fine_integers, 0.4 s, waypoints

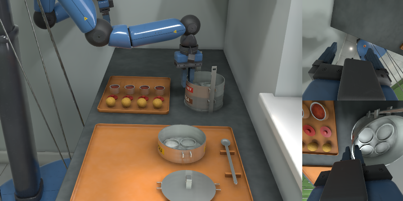R 582 -217 914, 0 0 -100, 100 7 0, 16. L 303 356 1002, 15 9 -99, 1 -100 -9, 94. Base. Camera 275 -1475 1494, 12 88 -45, 99 -13 0
58241,-21690,91443,21383,22954,-13,1583,30270,35627,100201,-30409,3,-2223,9400,0,0,0

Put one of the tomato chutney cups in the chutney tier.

57815,-21245,97318,18788,24804,-240,1583,30296,35620,100190,-30408,3,-2226,9400,11,-16,-1
